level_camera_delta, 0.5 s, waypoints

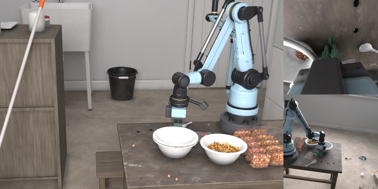R 143 583 1255, 0 100 0, 11 0 99, 12. Camera 597, 1 32 95, 100 -3 0

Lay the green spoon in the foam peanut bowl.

R493430495499492519496
